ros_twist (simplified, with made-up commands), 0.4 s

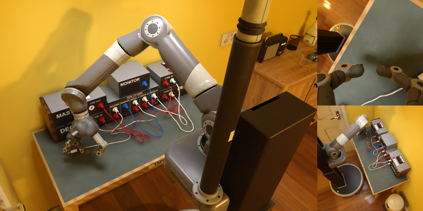R 426 335 80, -34 -1 -94, 80 53 -29, 23, tips 0 -24 157, 30 125 157, 0 22 160, -30 124 157. Camera -363 570 996, 63 -45 -63, -55 -83 4

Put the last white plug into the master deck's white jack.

twist: {linear: {x: 0.084, y: 0.024, z: -0.003}, angular: {x: 0.12, y: -0.25, z: 1.28}}
gripper: {position: 0.024}
thumb: {thumb_x: 0.000, thumb_y: 0.000, thumb_z: 0.000}
index: {index_x: 0.000, index_y: 0.000, index_z: 0.000}
middle: {middle_x: 0.000, middle_y: 0.000, middle_z: 0.000}
ring: {ring_x: 0.000, ring_y: 0.000, ring_z: 0.000}
